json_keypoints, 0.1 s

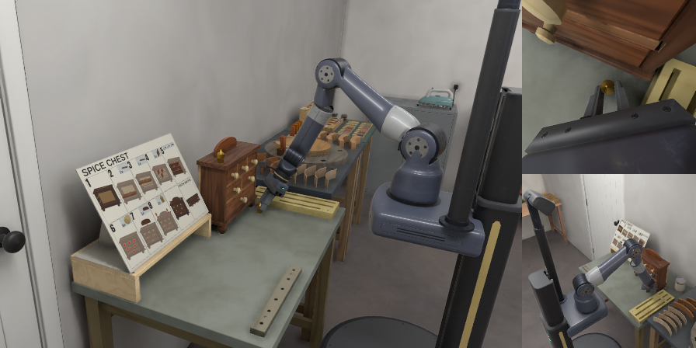R 581 -39 27, 41 34 -85, 64 -77 0, 22. Base. Camera 75 1302 685, 34 -88 -35, -92 -38 5
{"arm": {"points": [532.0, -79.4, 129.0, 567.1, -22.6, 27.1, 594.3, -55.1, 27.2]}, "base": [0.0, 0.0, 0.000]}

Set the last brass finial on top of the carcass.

{"arm": {"points": [531.8, -79.6, 131.2, 570.2, -26.7, 29.3, 591.0, -51.6, 29.3]}, "base": [0.1, 0.0, 0.000]}
